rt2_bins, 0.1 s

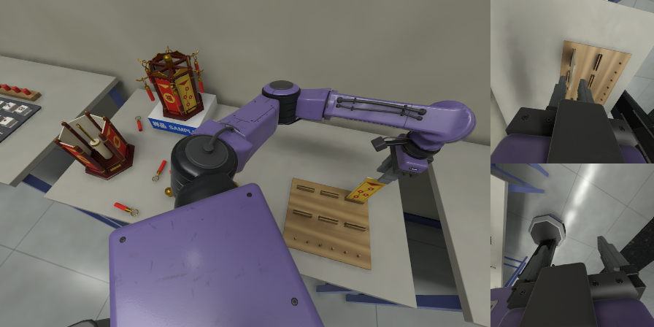R 330 -420 354, 0 0 -100, 0 -100 0, 94. L 549 191 205, 0 0 -100, -59 -81 0, 25. Base. Head 69 57. Camera 75 65 712, 19 50 -84, 93 -36 0

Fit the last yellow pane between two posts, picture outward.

0 128 128 128 128 128 128 0 127 128 121 127 126 130 186 128 128 128 128 128
